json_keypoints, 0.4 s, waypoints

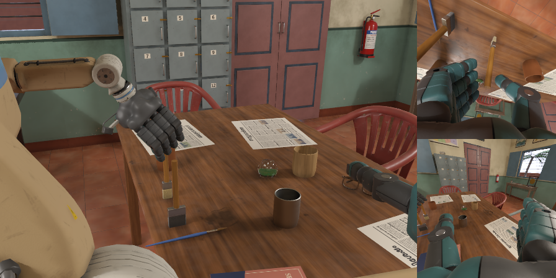R 690 -200 353, 52 85 -7, 85 -52 5, 156, tips 0 -96 181, 43 93 184, 14 93 184, -14 93 184, -43 93 184. L 426 457 194, 52 5 -85, -33 93 -15, 40, tips 0 34 180, 43 -31 183, 14 -31 183, -14 -31 183, -43 -31 183. Camera 231 -554 601, 30 88 -36, 95 -32 -1
{"right": {"points": [627.6, -301.6, 361.4, 615.3, -153.7, 348.3, 765.6, -245.6, 357.1], "thumb": [0.0, -95.8, 180.6], "index": [42.7, 92.8, 183.7], "middle": [14.2, 92.8, 183.7], "ring": [-14.2, 92.8, 183.7], "little": [-42.7, 92.8, 183.7]}, "left": {"points": [363.8, 450.5, 296.3, 415.8, 484.4, 189.4, 435.7, 428.9, 198.1], "thumb": [0.0, 34.3, 180.5], "index": [42.7, -31.1, 183.2], "middle": [14.2, -31.1, 183.2], "ring": [-14.2, -31.1, 183.2], "little": [-42.7, -31.1, 183.2]}}

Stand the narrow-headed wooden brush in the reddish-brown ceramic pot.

{"right": {"points": [626.6, -301.7, 361.1, 614.3, -153.8, 348.2, 764.6, -245.7, 357.1]}, "left": {"points": [366.3, 450.7, 292.1, 417.6, 485.1, 185.0, 437.8, 429.1, 193.5], "thumb": [0.0, 34.5, 179.7], "index": [42.7, -31.5, 183.3], "middle": [14.2, -31.5, 183.3], "ring": [-14.2, -31.5, 183.3], "little": [-42.7, -31.5, 183.3]}}
